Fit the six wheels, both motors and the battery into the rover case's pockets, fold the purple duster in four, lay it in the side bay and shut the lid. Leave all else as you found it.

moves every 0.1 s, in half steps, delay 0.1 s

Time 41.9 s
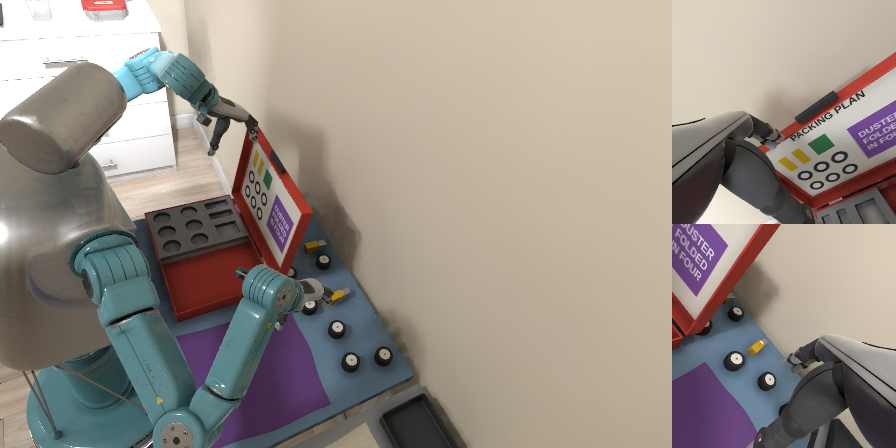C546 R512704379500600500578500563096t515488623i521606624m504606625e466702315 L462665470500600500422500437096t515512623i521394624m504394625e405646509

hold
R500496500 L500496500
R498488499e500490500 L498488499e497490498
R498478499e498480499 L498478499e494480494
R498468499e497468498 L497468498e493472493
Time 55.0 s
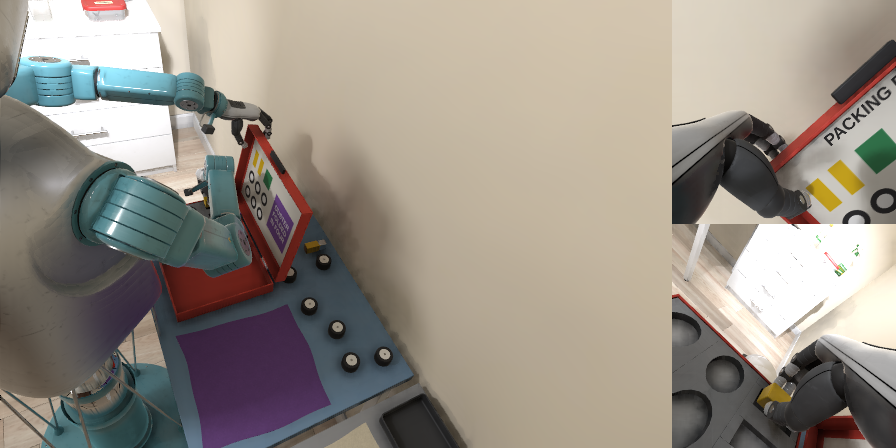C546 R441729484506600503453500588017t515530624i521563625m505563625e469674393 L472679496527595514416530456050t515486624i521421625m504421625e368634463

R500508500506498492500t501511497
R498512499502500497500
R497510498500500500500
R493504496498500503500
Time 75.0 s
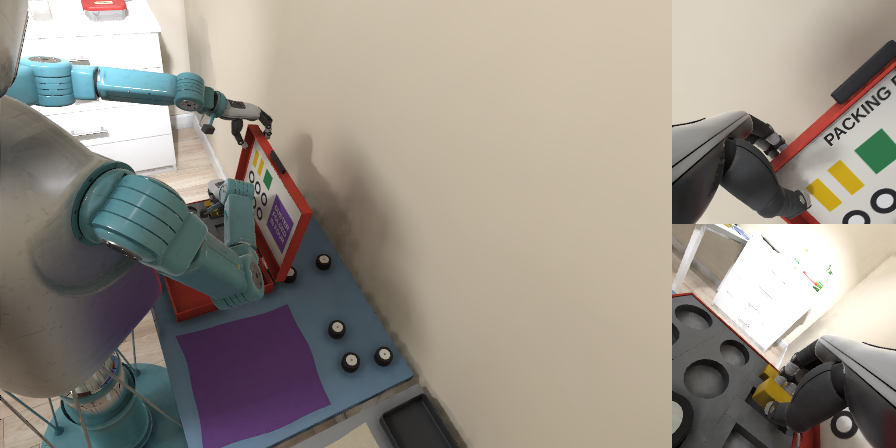C546 R449729475492599515455483588017t515531624i521563624m504563625e477679378 L472679496527595514416530456050t515486624i521421625m504421625e368634463

R498502499506498492500
R495504497508496484500
R495504497507498483500
R495504497507498486500
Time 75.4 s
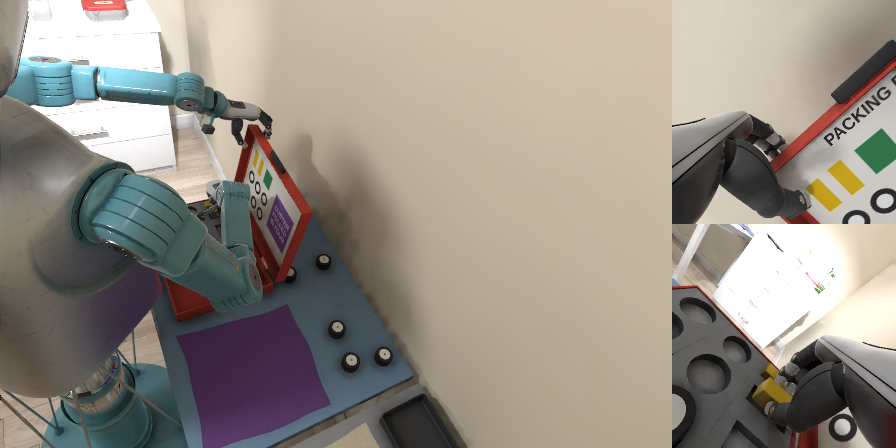C546 R448729475499598519452483586017t515531624i521563624m504563625e476679377 L472679496527595514416530456050t515486624i521421625m504421625e368634463

R498508499
R499514497
R497510498
R493506496498500503500
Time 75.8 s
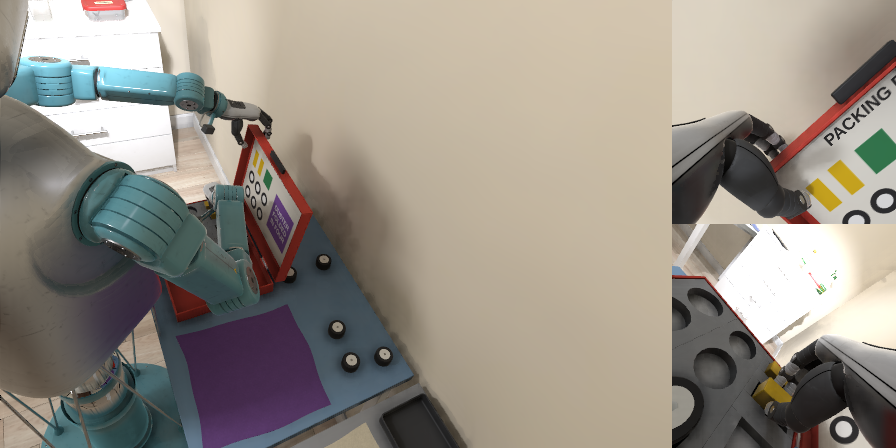C546 R448731475504598521451483585017t515531624i521563624m504563625e475680375 L472679496527595514416530456050t515486624i521421625m504421625e368634463

R497502498493500510500
R503504502491500518500
R505506503492500516500
R505506503495500511500t501512496i500493498m501495498
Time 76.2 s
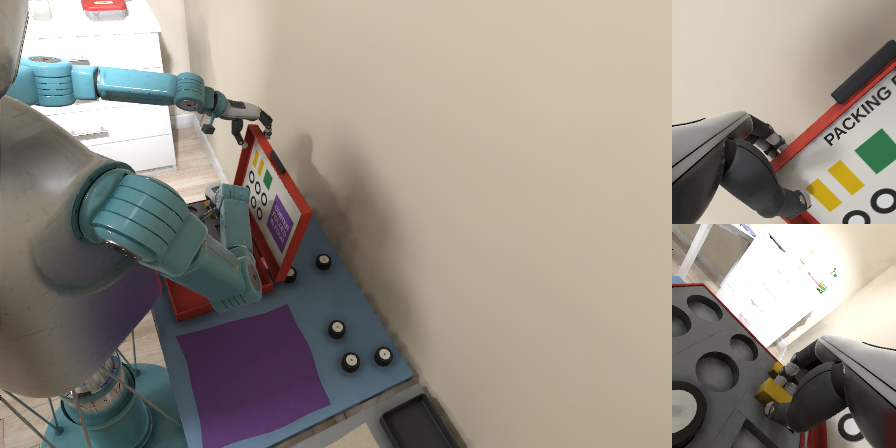C546 R448732475495598517452483586017t514531624i521563624m504563625e476680377 L472679496527595514416530456050t515486624i521421625m504421625e368634463

Rt500504499i500498499m500498499
R503504499499500502500t500499500i500501500m500501500
Rt500499500i500501500
Rt500498500i500501500m500502500
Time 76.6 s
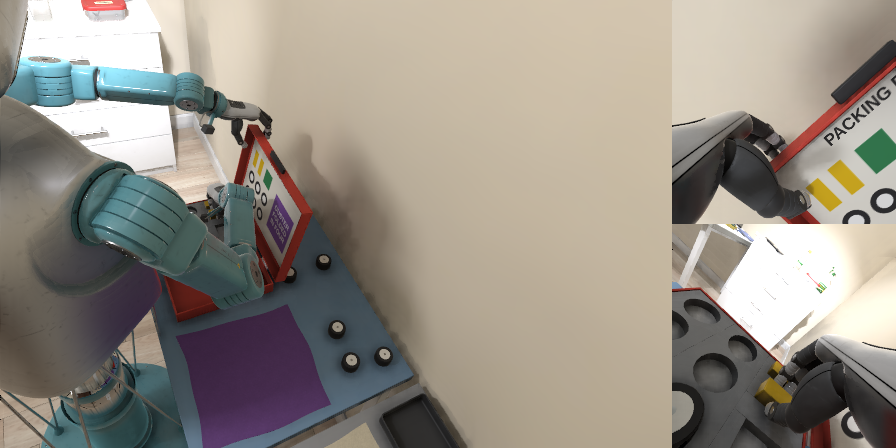C546 R448732475492599515453483587019t515530624i521564625m504564625e477679378 L472679496527595515416530456050t515486624i521421625m504421625e368634462

Rt500497500i500502500m500502500
hold
Rt499496501
R500500500t499493501i500502500m500502500
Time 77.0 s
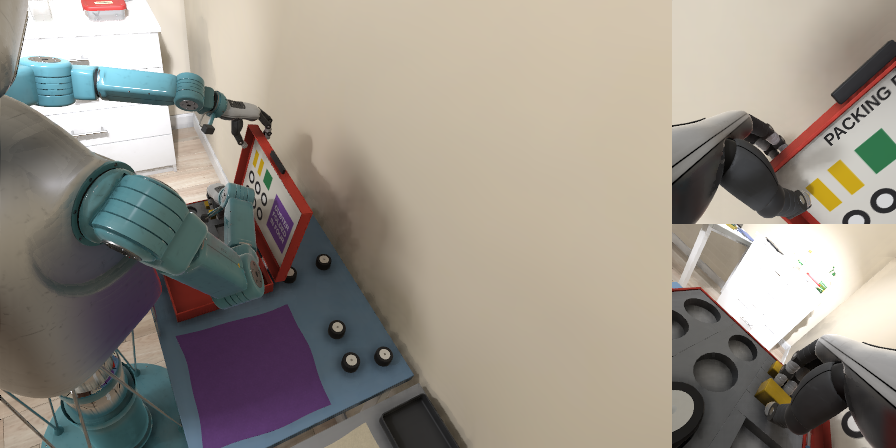C546 R448732475492599515453483587021t515530623i521567625m504566625e477679378 L472679496527595514416530456050t515486624i521421625m504421625e368634463

R501484498t500485501i500509500m500509500
R502466497t500477501i500515501m500514500
R507466483500498500500t501486501i500511501m500512500
R514476461499498502500t501495500i500506500
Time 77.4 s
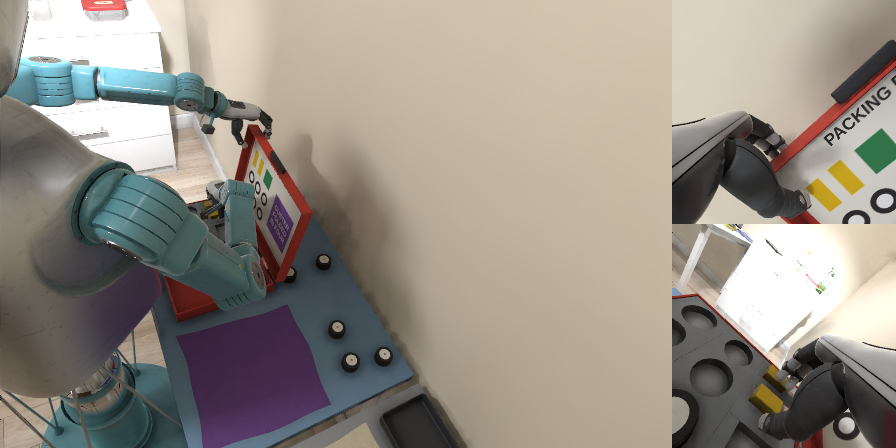C546 R448728474492599515453483586049t514513625i521578625m504577626e478679378 L472679496527595514416530456050t515486624i521421625m504421625e368634463

R525484435498498503500
R535484415497496505500t500502500
R540486404496496507500
R543486401496496507500
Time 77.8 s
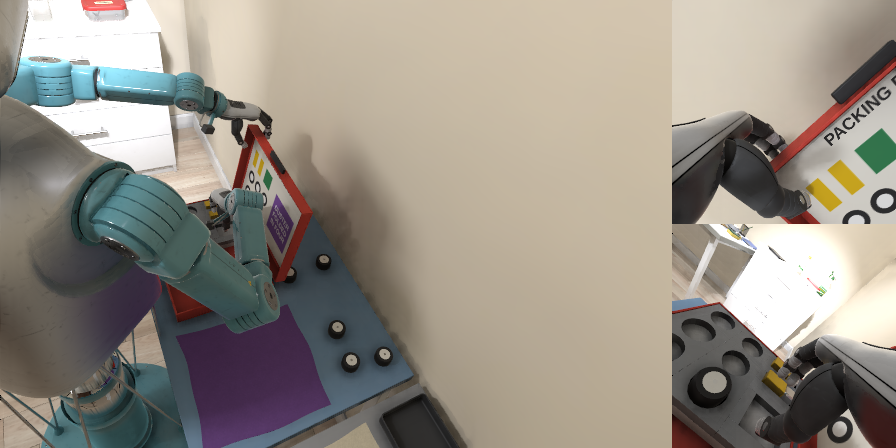C546 R454724459489599513451483586054t515512624i521581625m504581625e485678366 L472679496527595514416531456050t515486624i521421625m504421625e368634463

R545488400497496505500
R547490401497496505500
R547490401496496507500e545450412
R550490404496498507500e542442415
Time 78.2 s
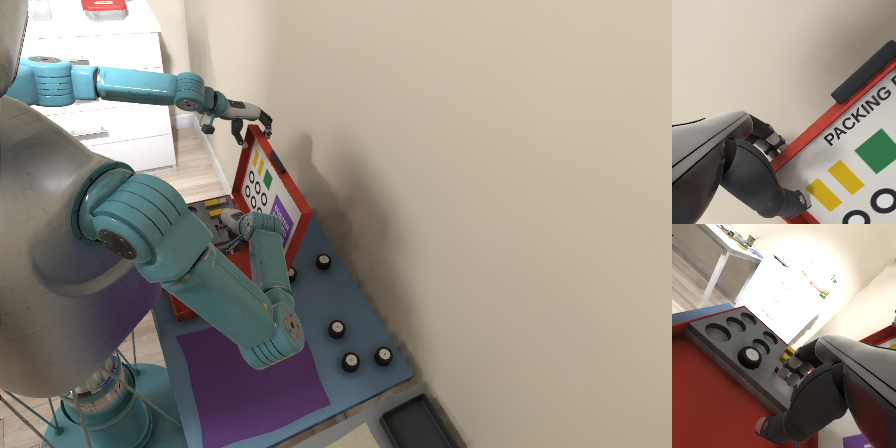C546 R464721438485598511450483585054t515512625i521581625m504581625e497671346 L472679496527595514416531456050t515486624i521421625m504421625e368634463

R555492404497498505500e542430420
R556494405497498505500
R561494409495500504500
R566494412495502504500
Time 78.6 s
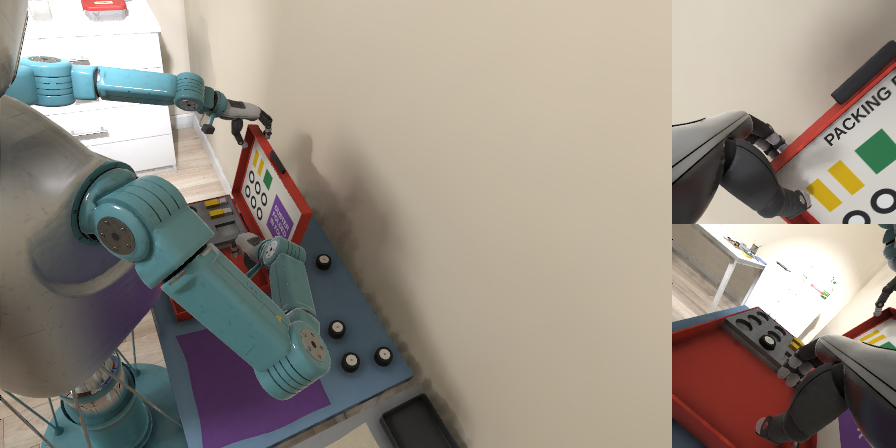C546 R476719417481598508450483585054t515512625i521581625m504581625e506656329 L472679496527595514416531456050t515486624i521421625m504421625e368634462

R574496422496504502500e515432452
R582498432494506501500e498456456
R595500448494510501500e492478468
R603504468496514499500e494492484
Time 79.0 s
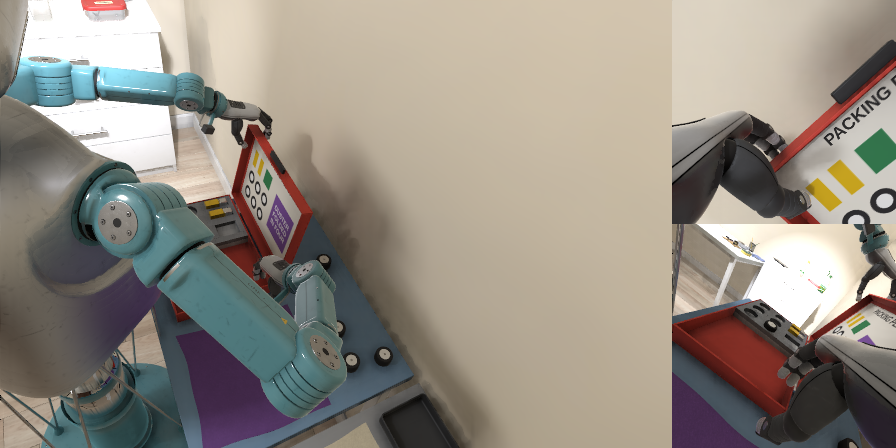C546 R492718401480598506453485587054t515512625i521581625m504581625e509642318 L472679496527595514416531456050t515486624i521421625m504421625e368634462

R605508498496518495500e503504509
R601510525496520492500e513510531
R592512550496522492500e520516549
R581516569494522491500
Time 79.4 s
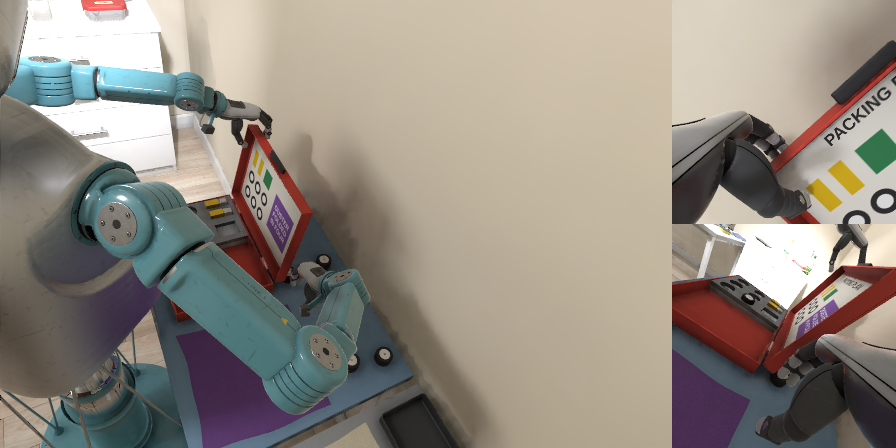C546 R514720403484598506465488593054t515512625i521581625m504581625e510642319 L472679496527595515416531456050t515486624i521421625m504421625e368634462

R566516585495520489500
R550518594496518488500
R531520601496516488500
R516520605493514488500
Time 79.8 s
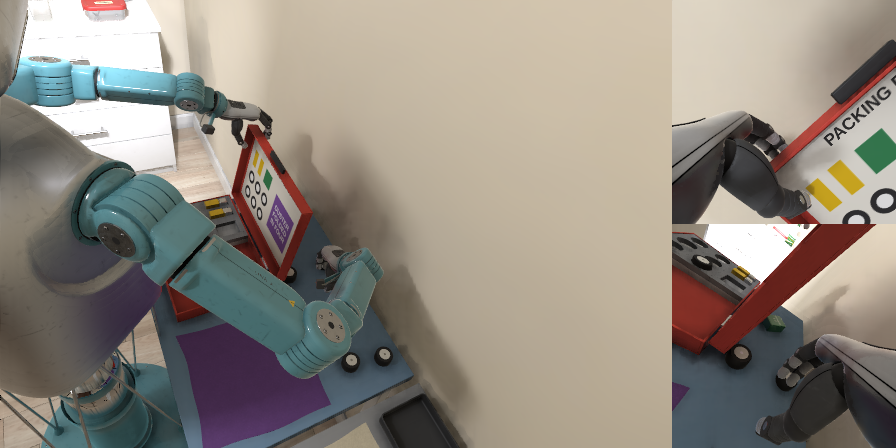C546 R528724421491600504477494597054t515512625i521581625m504581625e513649334 L472679496527595515416530456050t515486624i521421625m504421625e368634462

R504520602495510489500
R496520592497506491500
R491522567498504492500
R492520545497502493500
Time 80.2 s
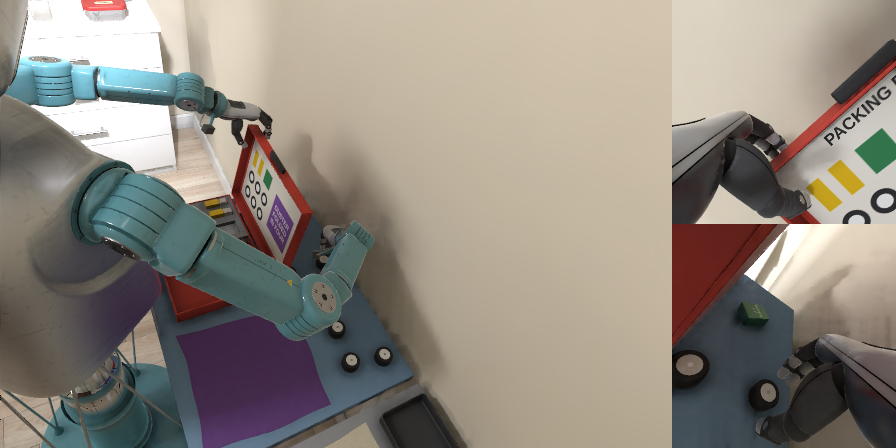C546 R529728441498600501483499599054t515512625i521581625m504581625e511657353 L472679496527595515416530456050t515486624i521421625m504421625e368634462

R495512521
R497504508
hold
hold
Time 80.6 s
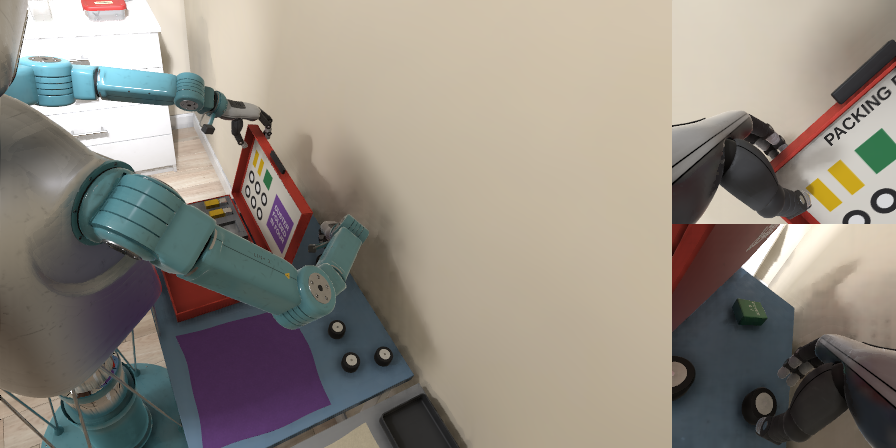C546 R528730445500600500484500599054t515512625i521581625m504581625e509660359 L472679496527595515416530456050t515486624i521421625m504421625e368634462

R498514499
R498528499
R500534500
R502530501t500503500i500497500m500497500
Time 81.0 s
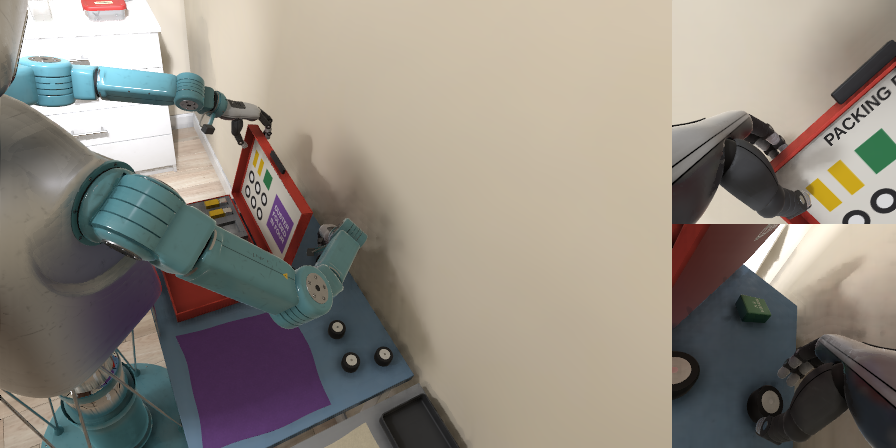C546 R528734445500600500484500599054t515512625i521581625m504581625e507661360 L472679496527595514416530456050t515486624i521421625m504421625e368634462

R500524500t500505500i500495500m500495500
R501516498i500495500m500495500
R500508500t500505500i500495500m500495500
Rt500504500i500496500m500496500
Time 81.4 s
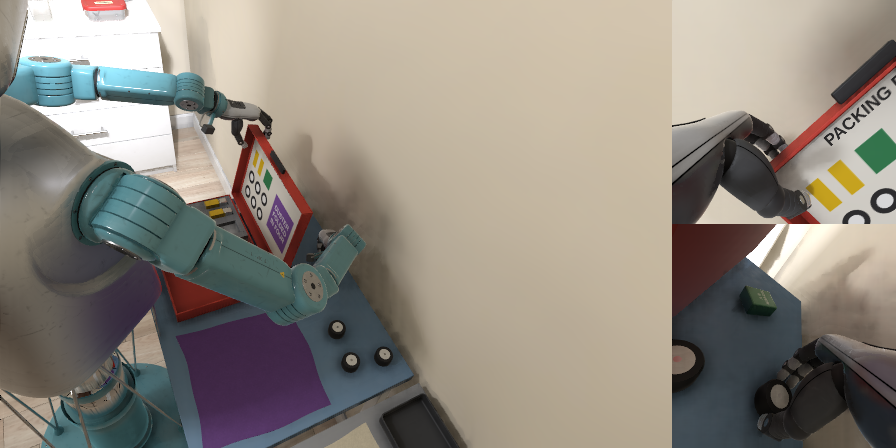C546 R528738445500600500484500599045t515516625i521576625m504576625e505663363 L472679496527595514416530456050t515486624i521421625m504421625e368634462

Rt500500499i499500500m500499500
Rt500507499i500496500m500497500
Rt500502500i500498500
Rt500504500i500497500
Rt501512498i500492499m500496499
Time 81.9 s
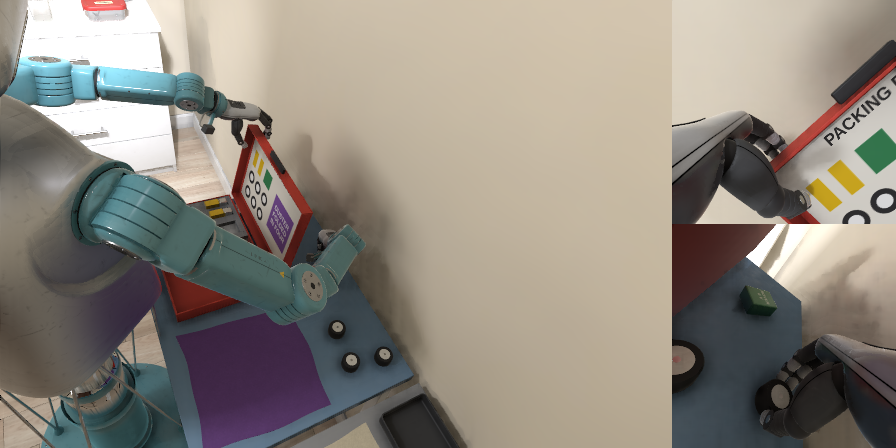C546 R528739445500600500484500599037t515520624i521573625m504572626e505663363 L472679496527595514416530456050t515486624i521421625m504421625e368634462

R499498497t502521495i500487497m501493498
R499488494500502500500t501518496i500489498m501494498
R499478487500504500500t501516497m500493498
R497474464500510500500t501513497i499491498
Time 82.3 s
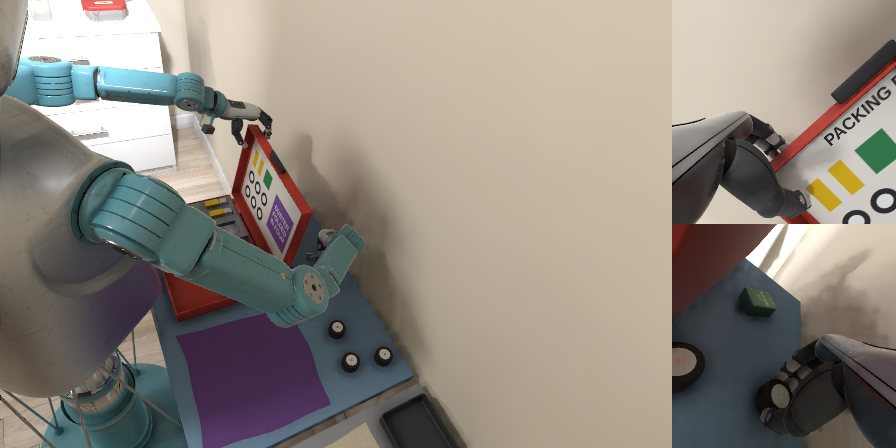C546 R528737444500600500485500599034t515522624i522571625m504572625e506663361 L472679496527595514416530456050t515486624i521421625m504421625e368634462

R494472438502514501500t501511498i499492499m500494499
R486472416502518501500t501509499i499494499m501496499
R478470403500520500500t501507499i499495499
R470470398499520502500t500506499i499496499m500497499
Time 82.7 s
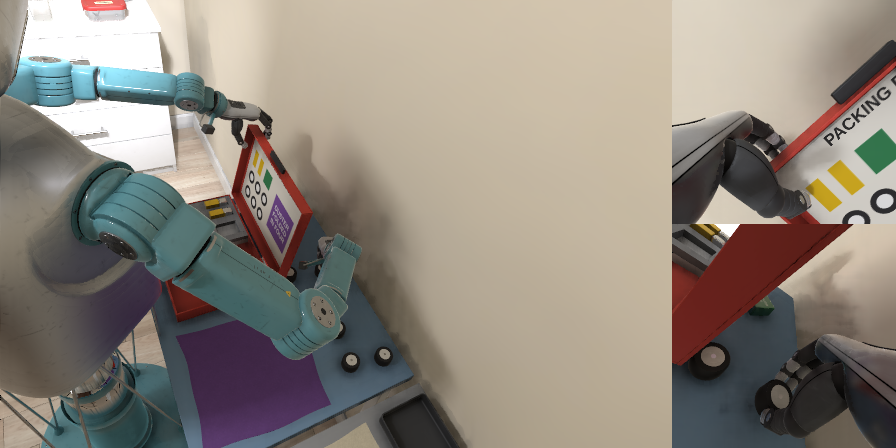C546 R526731429500600500496500600035t515521624i521571626m504571626e510657345 L472679496527595514416530456050t515486624i521421625m504421625e368634462

R462470402499520502500t500505499i500497499m500498499
R455472412498516503500t500504499i500498499
R449472422497510505500e504434440
R435474432496508507500t500507499i500497500
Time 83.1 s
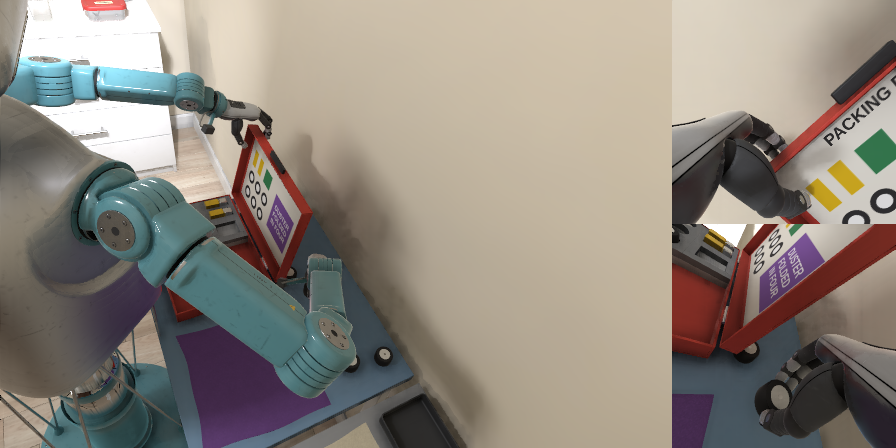C546 R518724409500600499509501600036t515520624i521571625m504571625e513642325 L472679496527595514416531456050t515486624i521421625m504421625e368634462

R419474441493506507500t501510498i500494499m500497499
R407474459493504507500t501512498i500493499m500496499
R399476485494502506500
R399484514t501510498i499494499
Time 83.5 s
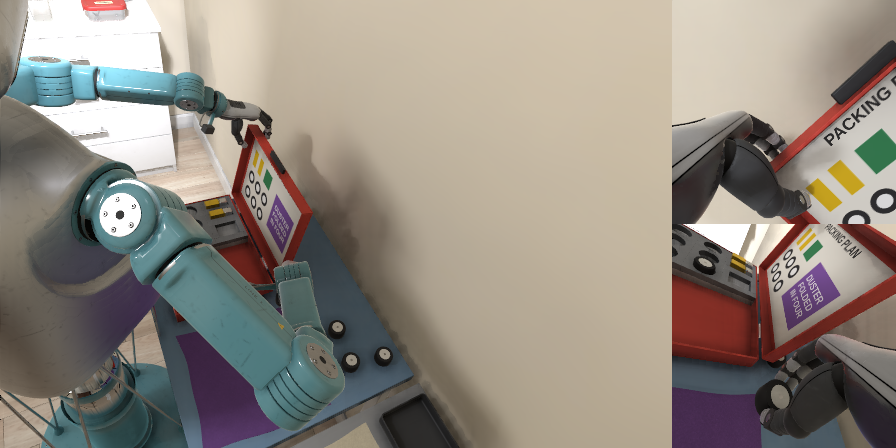C546 R499718399495600496513505599035t515521624i522571625m504571625e508638312 L472679496527595514416531456050t515486624i521421625m504421625e368634463

R401492537496502502500
R407496553t500509499
R412498566t500508499i500494499
R417502574503502499500i500495499
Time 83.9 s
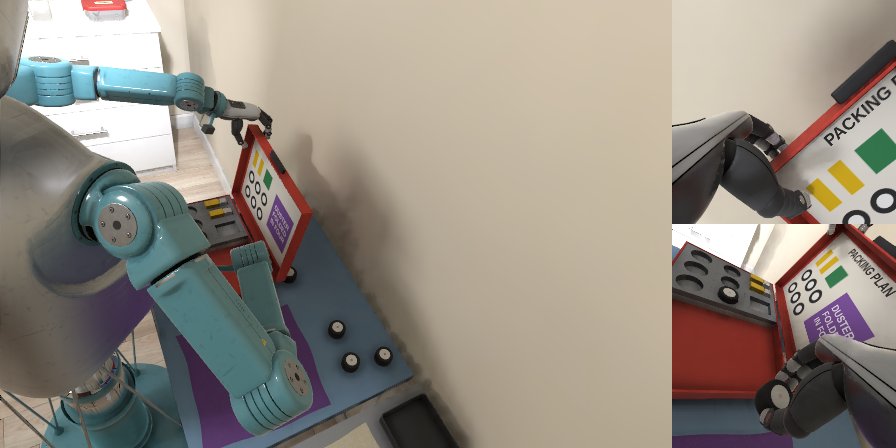C546 R479717407494600493514507599035t515521624i521571625m504571625e499654315 L472679496527595515416530456050t515486624i521421625m504421625e368634463

R422504580t500508499m501497500
R425506582501504498500t500507499i499496499
R429508585501504498500
R430508586504502498500t500506499i500497499m500498499
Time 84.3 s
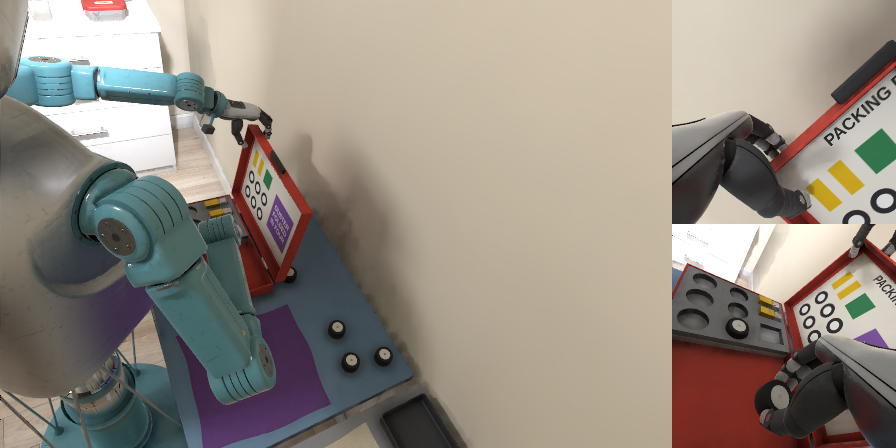C546 R462718424495600495516506598035t515521625i521571625m504571626e486675332 L472679496527595515416530456050t515486624i521421625m504421625e368634463

R432508587504502498500t500505499
R434510588504504498500i500497500
R435512589505504496500t501506499
R438514586505504496500t501509498i499495499m500497499e458506587
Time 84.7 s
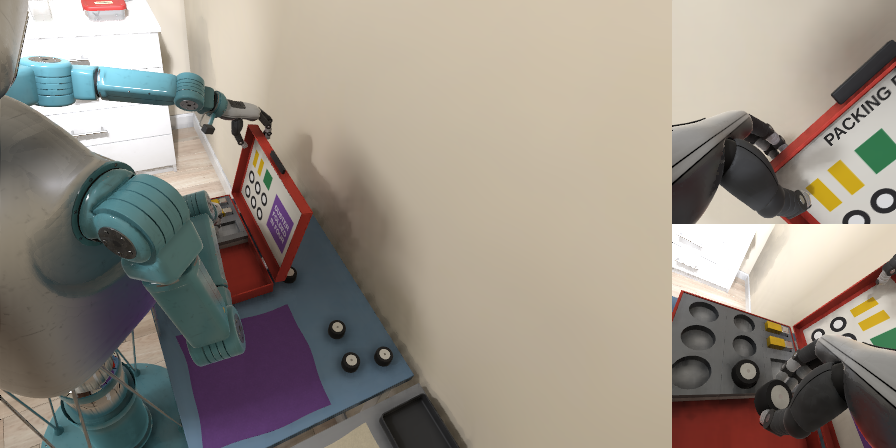C546 R447720443497600497519504598036t515521624i521571625m504572625e472685352 L472679496527595515416530456050t515486624i521421625m504421625e368634463

R441516584504504498500e487492595
R452518571504504498500t500508499e499486584
R465518556e490488561
R479522534503502499500t500510498i500494499m500496499e486494532
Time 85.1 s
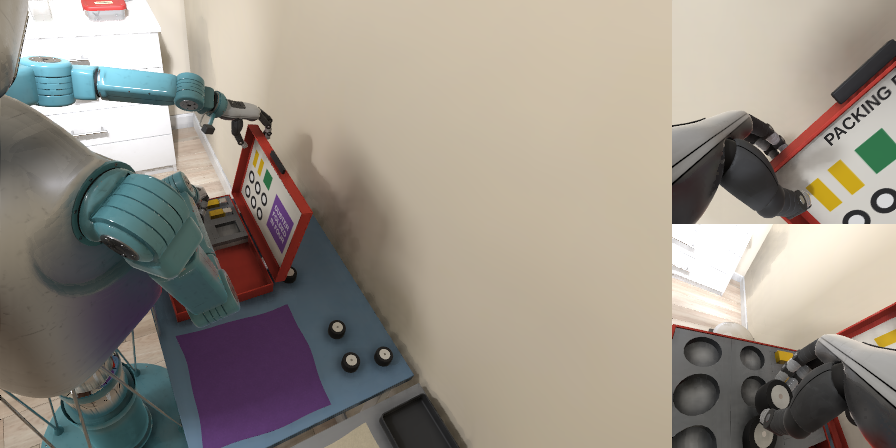C546 R436723460500600499521501598035t515521624i521571625m504571625e466684371 L472679496527595514416530456050t515486624i521421625m504421625e368634462

R490528515
R498524503t501509498
hold
hold
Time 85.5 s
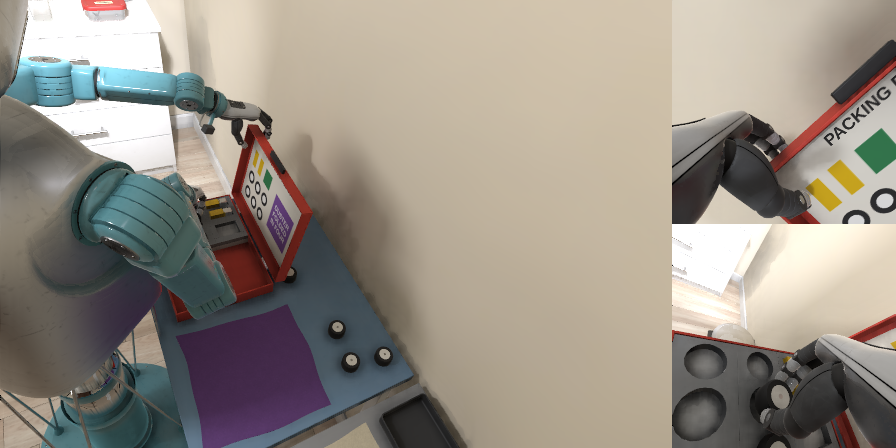C546 R433728463500600500522500598035t515521624i521571625m504571625e463683375 L472679496527595514416530456050t515486624i521421625m504421625e368634462

hold
R501502498
R503504499
R503510499
R500514500
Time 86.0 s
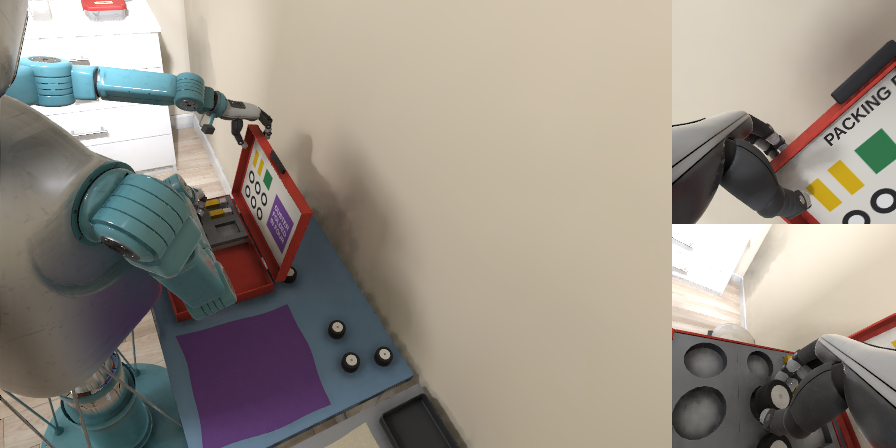C546 R434728463500600500522500598035t516521624i521571625m504571625e464684375 L472679496527595514416530456050t515486624i521421625m504421625e368634462

R498516499
R498516499
R500516500
R500512500t500507499i500496499m500497499
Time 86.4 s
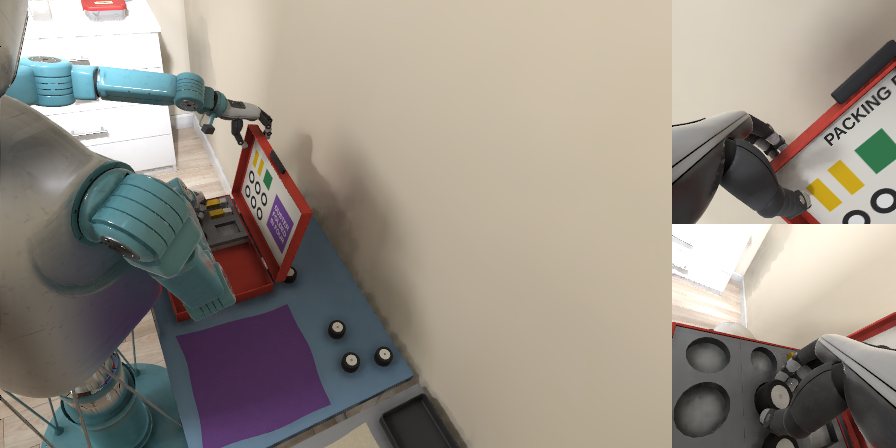C546 R434732463500600500522500598035t516521624i521571625m504571625e463684374 L472679496527595514416530456050t515486624i521421625m504421625e368634462

Rt500502500i500499500m500499500
Rt500499500i500501500m500501500
Rt500499500i500502500m500502500
Rt501498500i500502500m500502500
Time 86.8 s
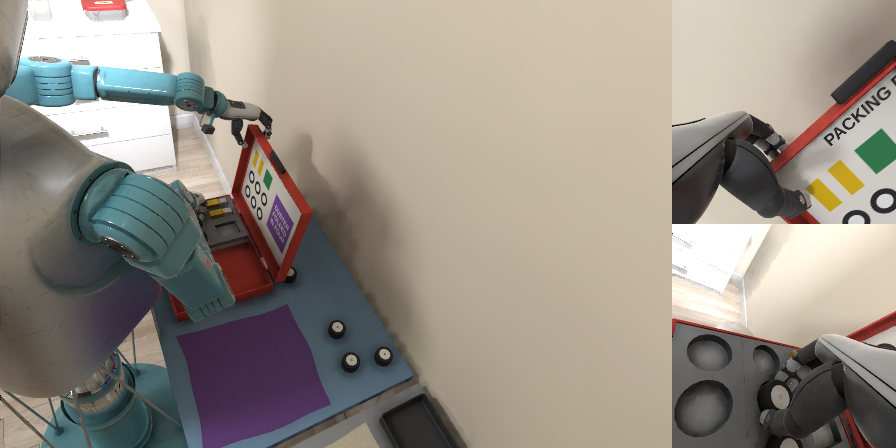C546 R434733463500600500522500598036t515520624i521572625m504572625e463684374 L472679496527595515416530456050t515486624i521421625m504421625e368634462

Rt501497500i500503500m500503500
Rt501494500i500506500m500507500
Rt500492500i500507500m500507500
Rt501492500i500506500m501507500
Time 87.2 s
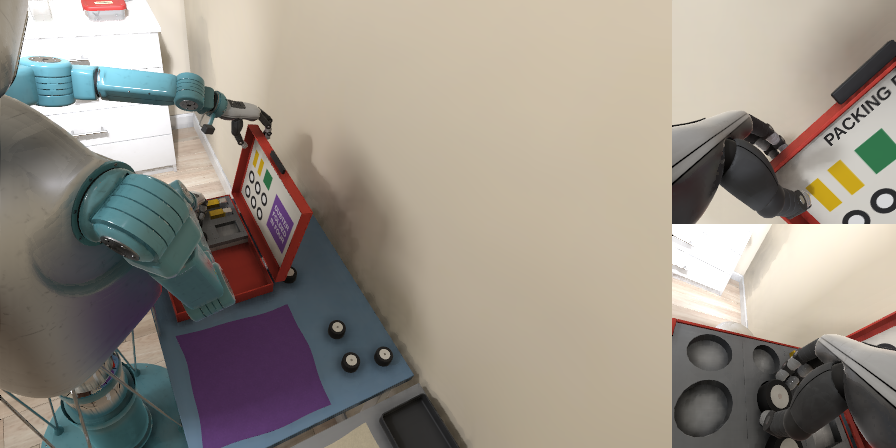C546 R434733463500600500522500598042t515519624i521576625m504577625e463684374 L472679496527595514416530456050t515486624i521421625m504421625e368634462

Rt501492500i499504500
R500500500i500501500
R500490500i500499500
R500476500i500501500m500502500 L503500499500502500500
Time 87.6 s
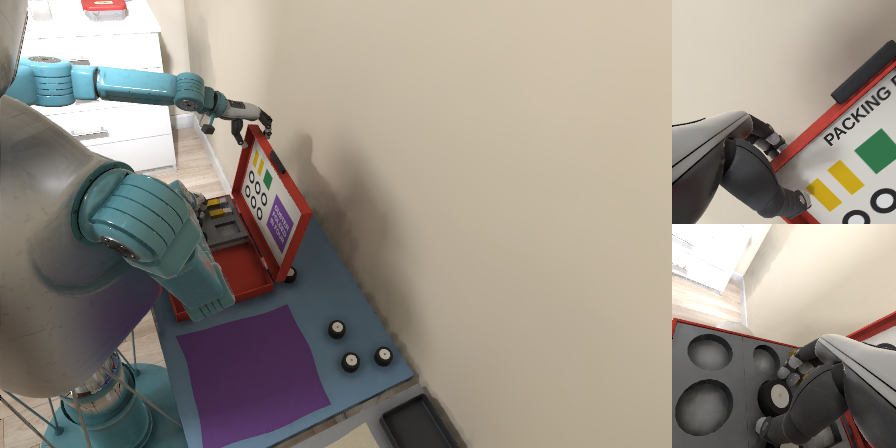C546 R434733463500600500522500598054t516511624i521581625m504581625e463684374 L472679496527595514416530456050t515486624i521421625m504421625e368634462

R502464501t500501500i500501500m499500500
R504458498m500499500
R508452496502496501500
R511450491
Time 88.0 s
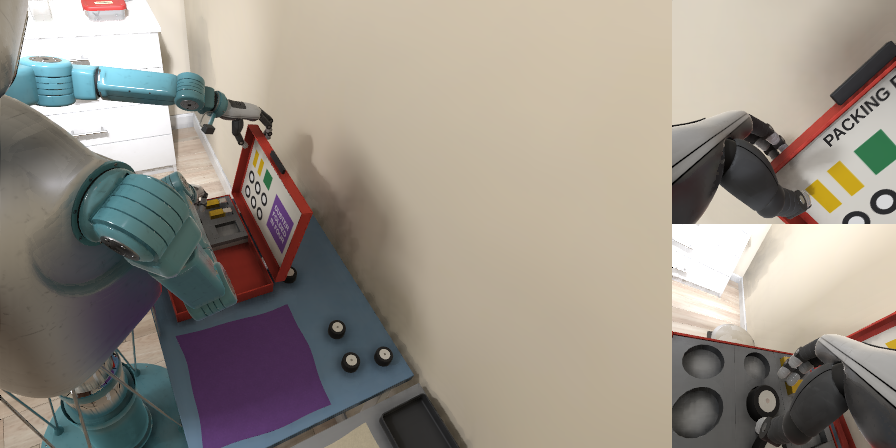C546 R434725463500600500522500598055t516512624i521581625m504582625e464684374 L473679496527595514415531456050t515486624i521421625m504421625e368634462

R513450487501494503500
R516450487502492504500e532494495
R519448486502492504500e535492495
R520450485502494504500e531492494
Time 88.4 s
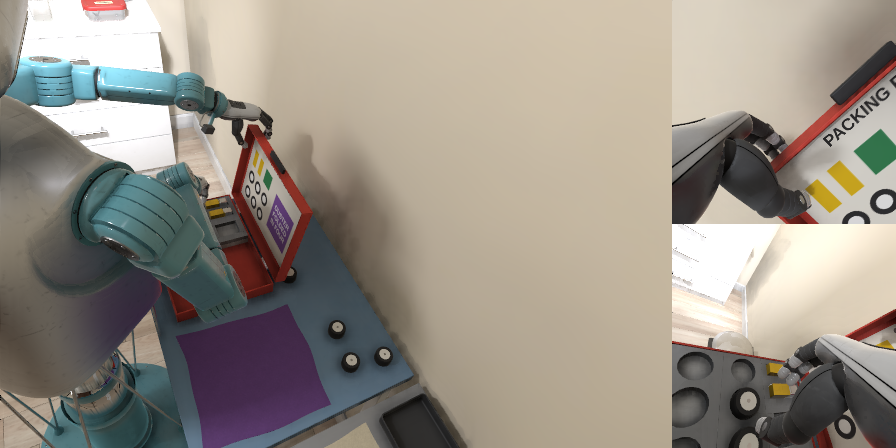C546 R437714460498600502517498599054t516512624i521581625m504581625e469683373 L473679496527595514415531456050t515486624i521421625m504421625e368634462

R520450485502492504500
R520450485502492501500
R521450483503492502500
R521452483502492504500
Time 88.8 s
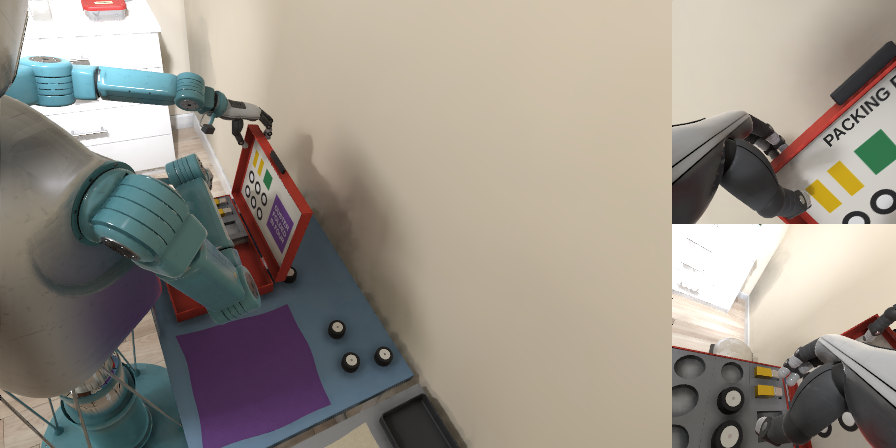C546 R442703457495600504511497599054t516512624i521581625m504581625e476681372 L473679496527595514415531456050t515486624i521421625m504421625e368634462

R522452481502492504500
R524452482501492503500
R524452482501490503500
R523452484502490504500
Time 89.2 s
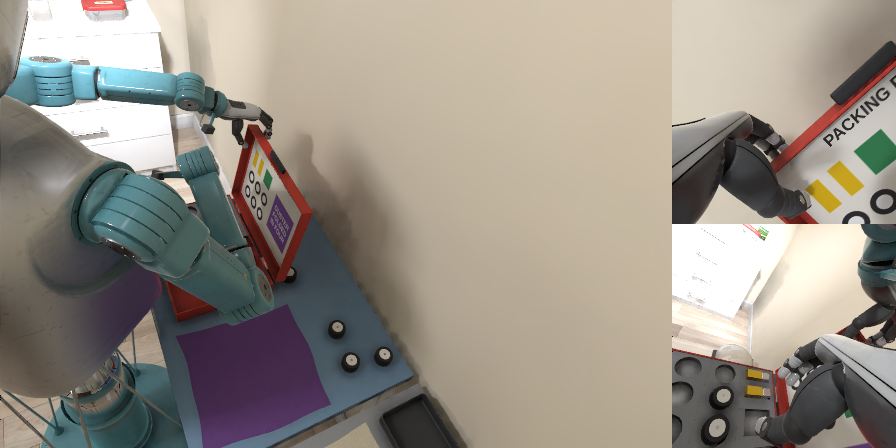C546 R446692453492600505505495600054t516512624i521581625m504581625e482679370 L473679496527595514415531456050t515486624i521421625m504421625e368634462

R524452482502490504500
R524454482501490503500
R524454482501492503500
R526454483502492504500 L498500499
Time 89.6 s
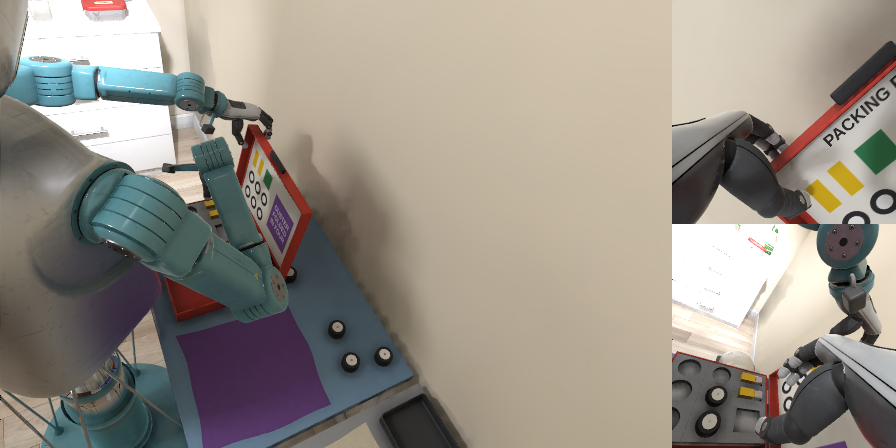C546 R451682449489599506498494600054t516512624i521581625m504581625e489675370 L473679496527595514415531456050t515486624i521421625m504421625e368634462

R526454483502490504500 L495498497
R527454482501490503500 L492496494
R527454482501490503500 L486496493
R528454483501490503500 L480496491
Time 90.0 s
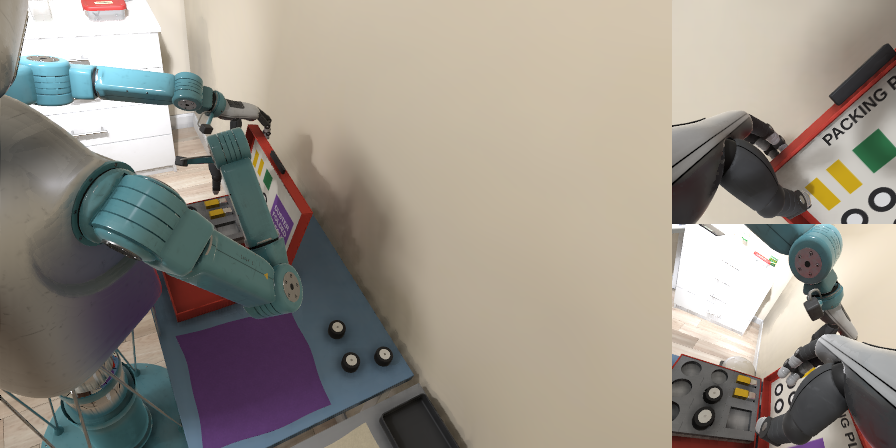C546 R457672445487599507491492599054t516512624i521581625m504581625e495671369 L471678495527595514415531456050t515486624i521420625m504421625e367634463

R528456483502490501500 L475494488
R531458482501488498500 L470494484
R534458485501488498500 L458496479
R536462486501490498500 L447496474
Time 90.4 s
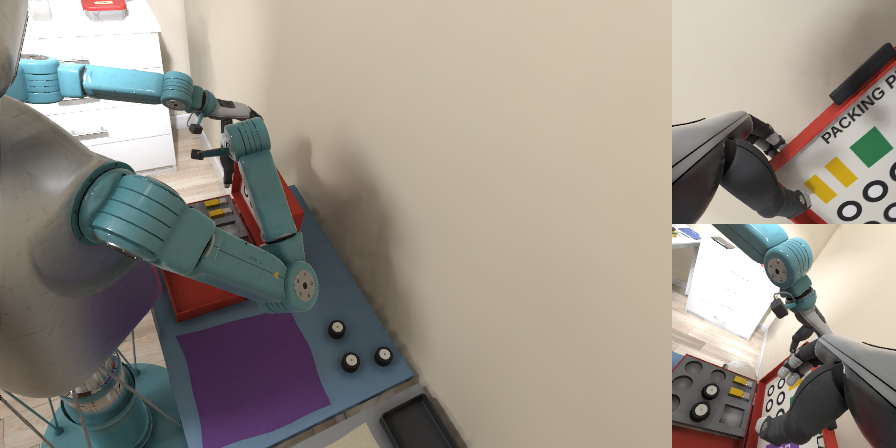C546 R463663442486599507482491598054t516512624i521581625m504581625e502666368 L465677492527595514415531456051t515486624i521420625m504420625e361635465

R537472488501490496500 L442500471
R537482488500490493500 L441502470
R537496491500492493500 L437508468
R538510494498494492500 L432514464e430512501
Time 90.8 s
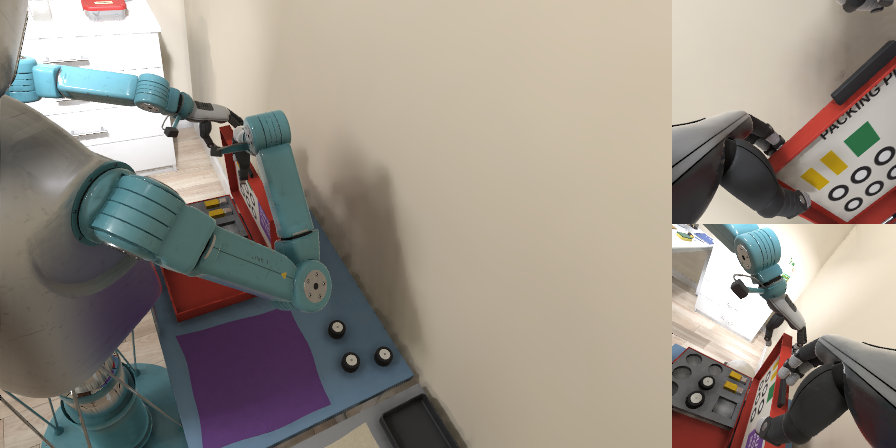C546 R472657439489599507475491596054t516512624i521581625m504581625e507661366 L453677485527595515416531456051t515486624i521420625m504420625e348638467

R534526496498494492500 L432518464e432512498
R532538495498496492500 L439522469e440516493
R531546497498496492500 L453522476e454514493
R528548497500498493500 L468516483
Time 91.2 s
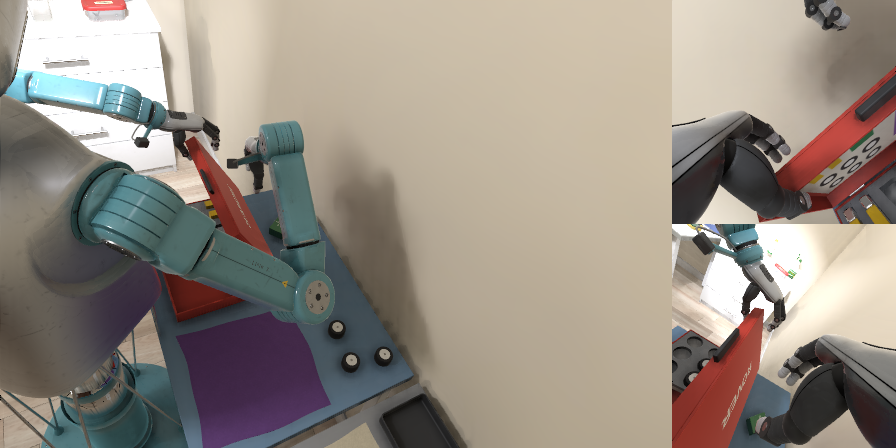C546 R479663438495600505471493595054t516512624i521581625m504581625e508660360 L439681478527595514416531456051t515486624i521420625m504421625e334642466

R527548496500498493500 L478512490
R523550494 L484508494t500499500
R522552496499500497500 L493504496
R522552496499500497500 L497504498
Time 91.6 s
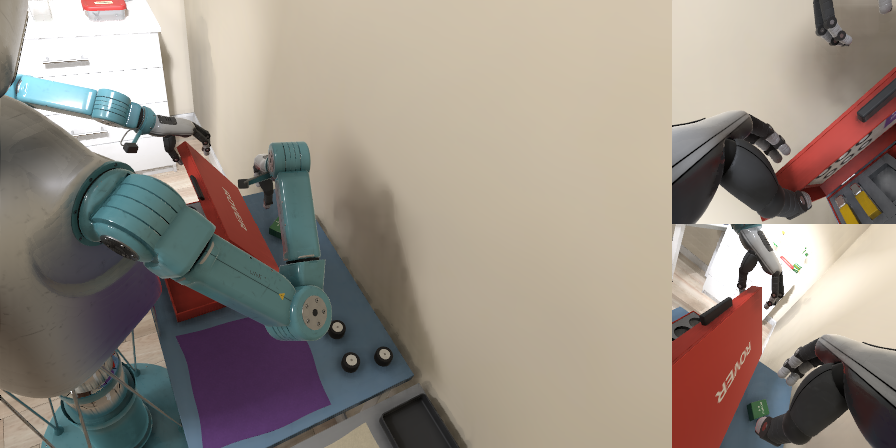C546 R485674437498600505469495595054t516512624i521581625m504581625e507662352 L435683476527595514415531456051t515486624i521420625m504421625e328643465

R522552496
R521550495499498497500
R519552493497498498500e486512478
R520552492
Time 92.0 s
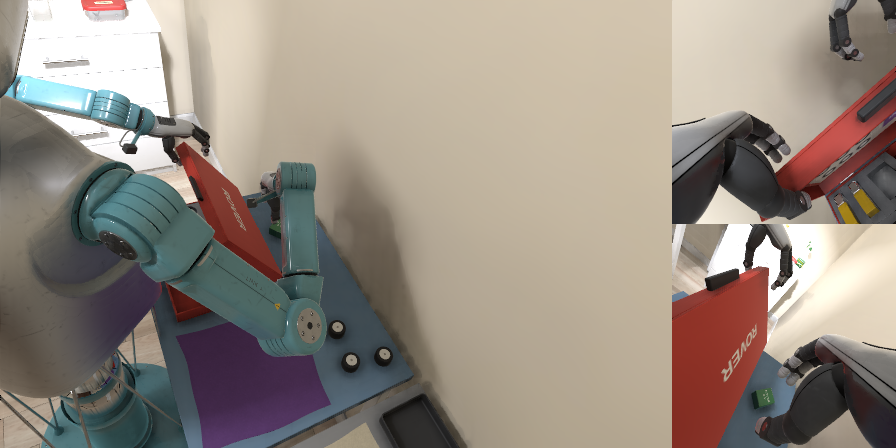C546 R489685436500600504468496595054t516512624i521581625m504581625e505663346 L434683476527595514415531456051t515486624i521420625m504420625e328643465

R519552493 Lt500498500
R519552493
R519552493498500499500
R519552493
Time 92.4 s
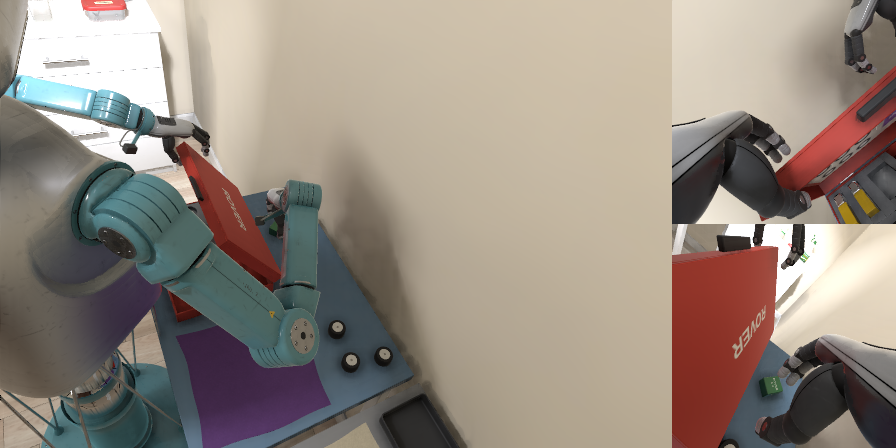C546 R493697434500600503468497595054t516512624i521581625m504581625e502665342 L434684476527595514415531456050t515486624i521420625m504420625e328643465

R519552493498500499500
R519552493
R519552493
R517552492498500499500 Lt499499500
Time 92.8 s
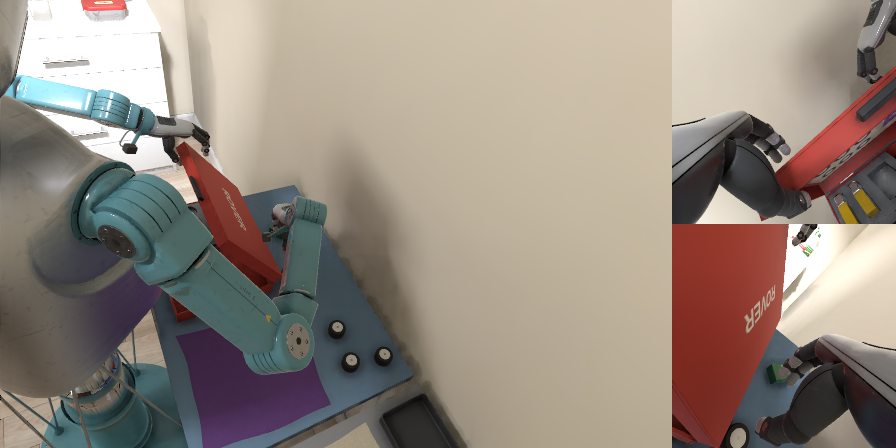C546 R498708433500600502468498595054t516512624i521581625m504581625e500667340 L434683476527595514415531456050t515485624i521420625m504420625e328643465

R516554494
R516552494
R516550494499500502500
R513546494
